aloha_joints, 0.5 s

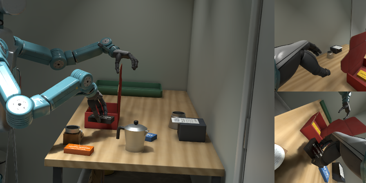R joints 36 47 -23 114 66 -67 -37, 510 -218 80, 35 -2 -94, 37 92 11, 52, tips 15 13 125, 22 80 125, 4 80 126. L joints 73 26 -23 53 89 -70 -17, 678 192 225, -1 -67 -74, -85 40 -35, 70, tips 15 -4 124, 21 -90 125, 4 -89 125. Torso joints 288. Base. Camera 297 -1983 548, 20 96 -19, 98 -19 6
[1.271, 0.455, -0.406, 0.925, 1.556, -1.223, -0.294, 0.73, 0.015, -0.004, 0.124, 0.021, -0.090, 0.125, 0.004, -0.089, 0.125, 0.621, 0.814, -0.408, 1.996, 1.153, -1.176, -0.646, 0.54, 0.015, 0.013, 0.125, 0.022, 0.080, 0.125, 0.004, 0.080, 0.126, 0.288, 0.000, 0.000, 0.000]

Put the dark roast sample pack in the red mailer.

[1.271, 0.455, -0.407, 0.926, 1.556, -1.223, -0.293, 0.73, 0.015, -0.004, 0.124, 0.021, -0.089, 0.126, 0.004, -0.089, 0.125, 0.840, 0.625, -0.564, 2.055, 1.090, -1.340, -0.492, 0.39, 0.016, 0.021, 0.123, 0.021, 0.075, 0.125, 0.004, 0.077, 0.125, 0.288, 0.000, 0.000, 0.000]
